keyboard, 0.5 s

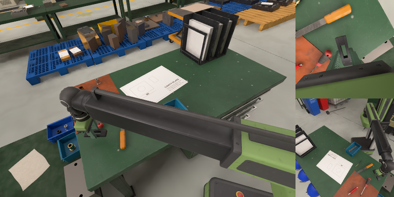R -305 594 347, -4 100 2, -3 2 -100, 32. Camera 678, -6 73 68, 100 8 0

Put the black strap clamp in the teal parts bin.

> d1 r19 w1 x32
